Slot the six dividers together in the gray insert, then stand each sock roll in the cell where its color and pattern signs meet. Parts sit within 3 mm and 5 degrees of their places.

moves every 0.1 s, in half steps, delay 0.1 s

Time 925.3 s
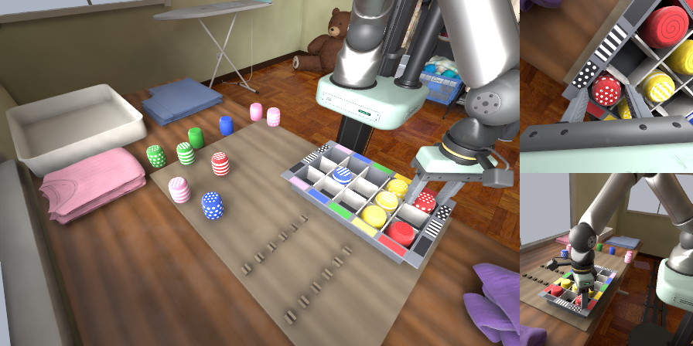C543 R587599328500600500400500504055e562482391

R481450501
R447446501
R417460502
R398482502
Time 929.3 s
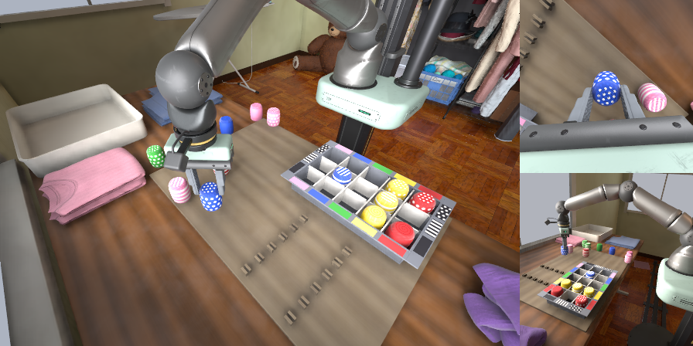C543 R474590331499600500400499504041e516506406

R571446522
R599476531
R609492533e536430538
R610498535
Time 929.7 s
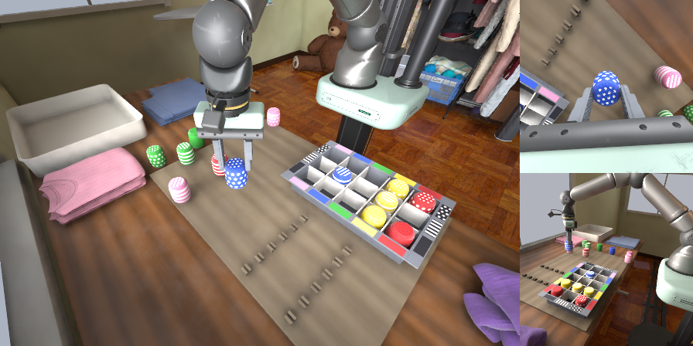C543 R491580336499600500400499504041e523489413

R610500535
R610500535
R609500533
R609500533
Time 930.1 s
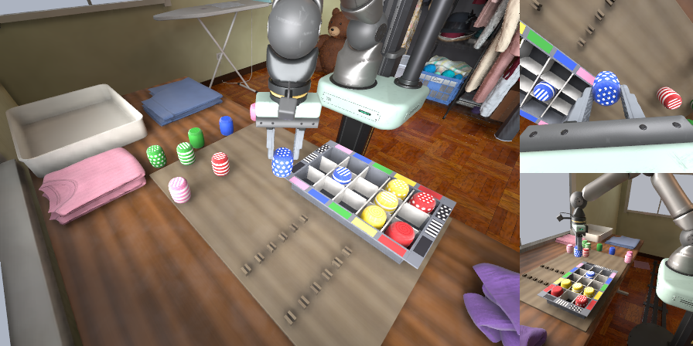C543 R515580344499600500400499504041e533476419

R610500535
R609500533
R609500533
R605502533
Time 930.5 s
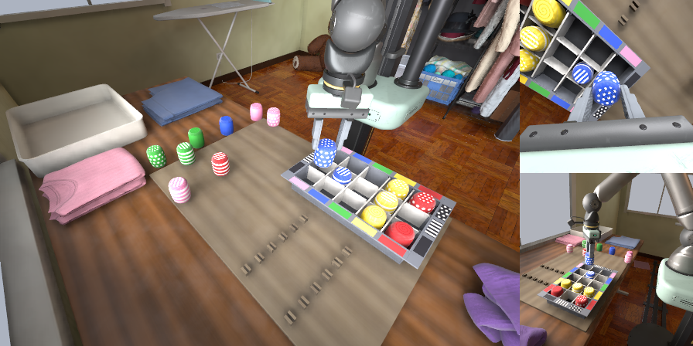C543 R543580353499600500400499504041e548465424

R593508531
R571518522
R543528511
R519526506
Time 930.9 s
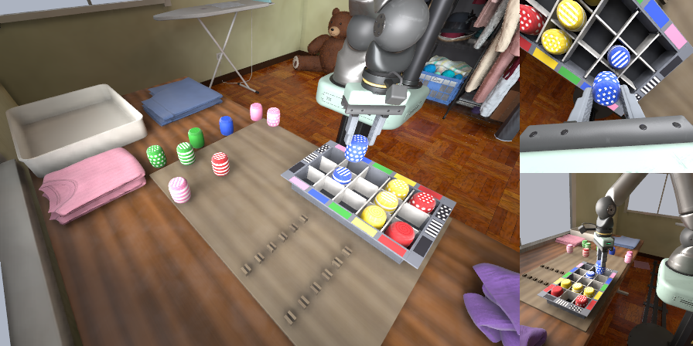C543 R558583358499600500400499504041e555462424

R505512502
hold
R500500500
hold
R500512500e487508494
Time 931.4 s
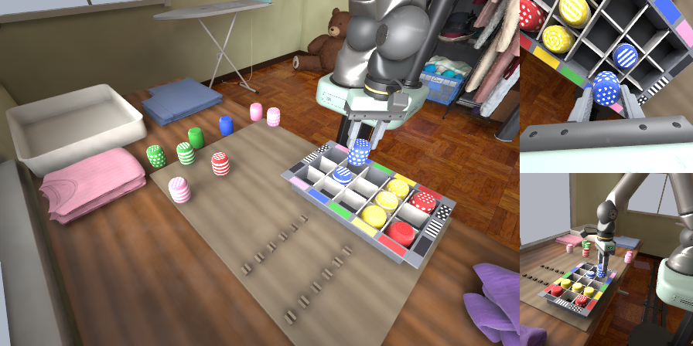C543 R560585358500600500400500504041e555463422

R499532498e480516482
R499548498e484522470
R500554500e486522464
R500546500e490520469
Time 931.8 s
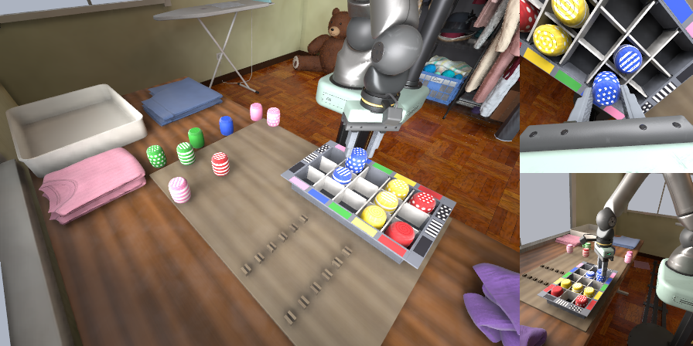C543 R560593358500600500400500504041e552466418

R500532500e494516479
R500520500e498508488
hold
hold
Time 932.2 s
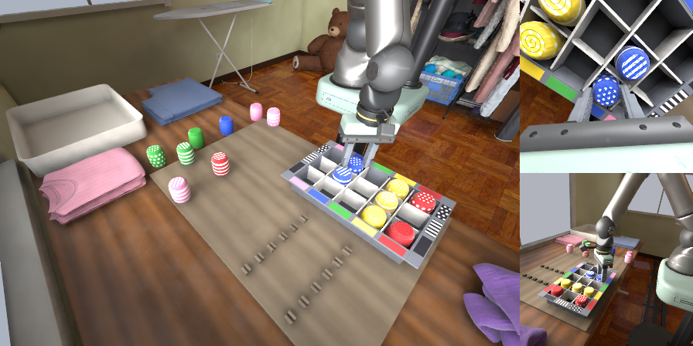C543 R560600358500600500400500504041e550469413

R500502500500500500514
hold
hold
hold
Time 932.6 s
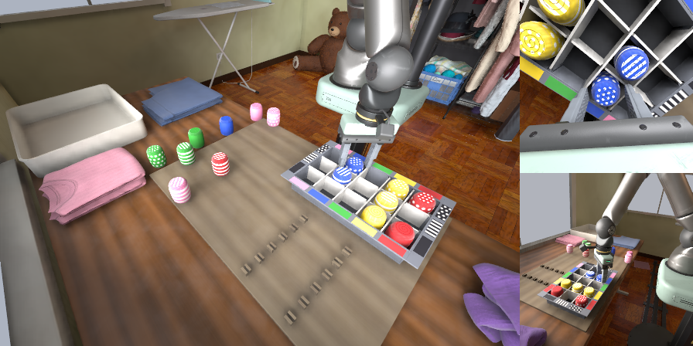C543 R559600358500600500400500504054e550470413

R502498499
R502478499
R497458503
R480448527
R464450552
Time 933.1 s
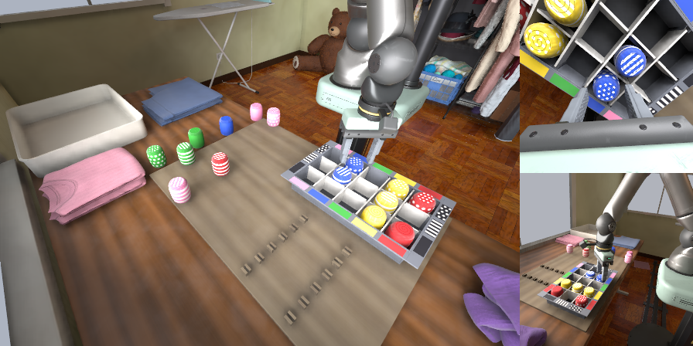C543 R559595358500600500400500504055e551467416

R451468574
R443490586
R438500590
R437500593
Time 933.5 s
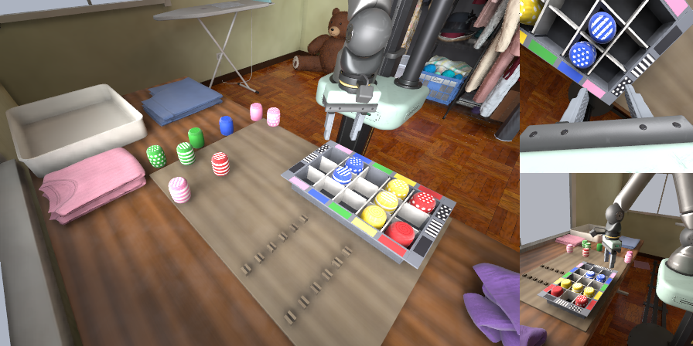C543 R549588373500600500400500504055e553460432

R437500593
R439500592
R439500592
R439500592
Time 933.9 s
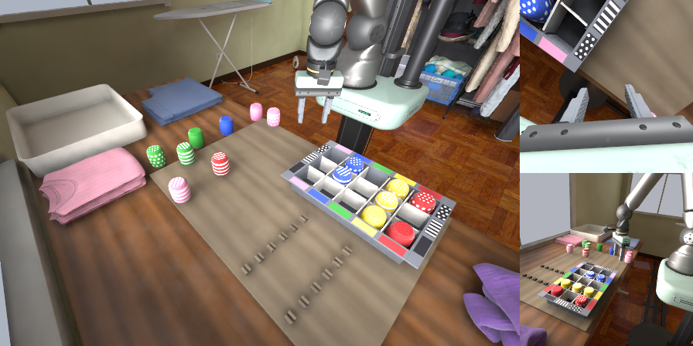C543 R535588394500600500400500504055e555456444

R438500590e498496546
R438500590
R440504589
R446510578
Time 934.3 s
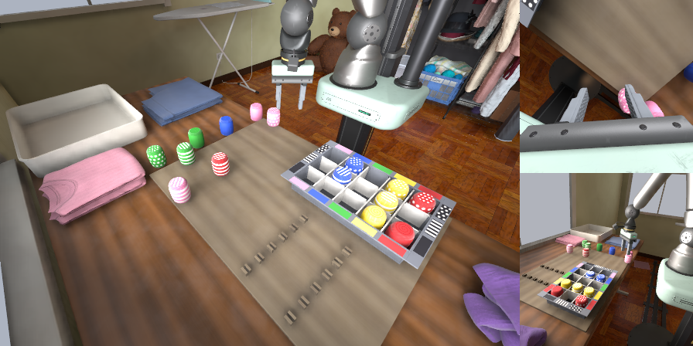C543 R521588415500600500400500504055e555455454

R461518555
R480524531
R492518512
R499506503500500500500
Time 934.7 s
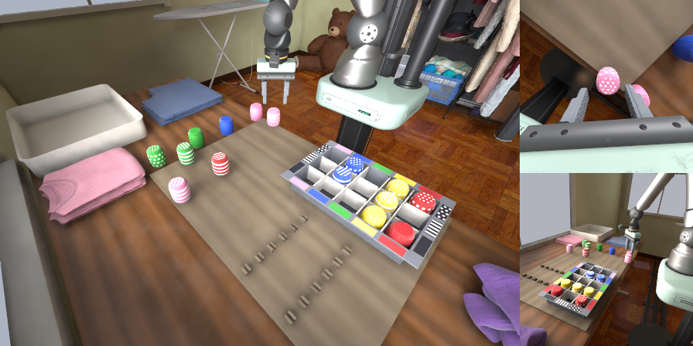C543 R512592427500600500400500504055e550457459

hold
hold
R499516498
R500532500
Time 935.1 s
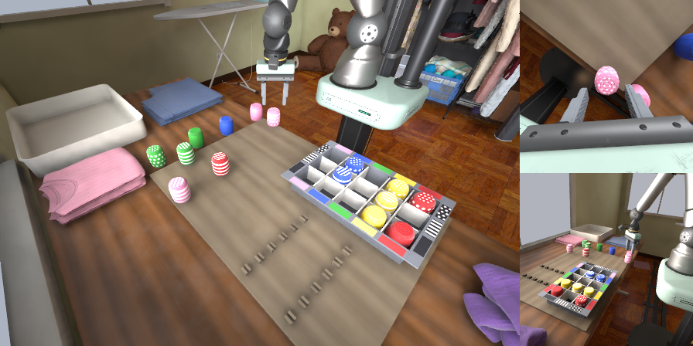C543 R512593428500600500400500504055e548458459

R498538501
R500532500
R499518498
R500506500500500500460
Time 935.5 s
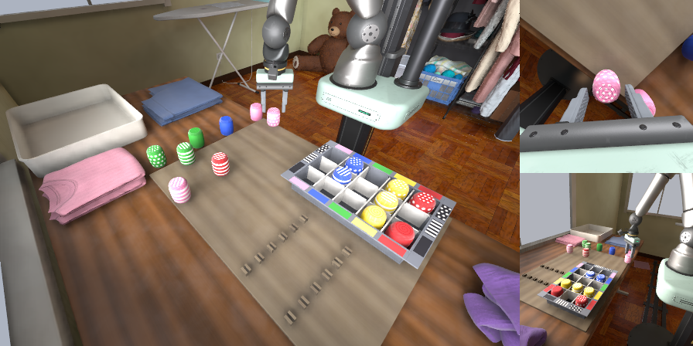C543 R512600428500600500400500504055e542461457

R500500500500500500460
R500500500500500500460
R500500500500500500490
R500496500500500500490
